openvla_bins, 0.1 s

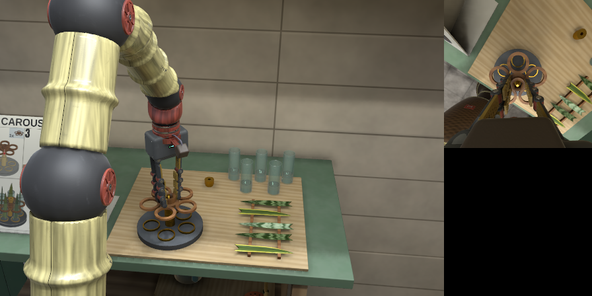R -132 115 1196, -2 87 50, 83 -26 49, 31. Camera 1665, 1 -87 -49

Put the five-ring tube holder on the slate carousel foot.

128 130 129 128 128 128 2
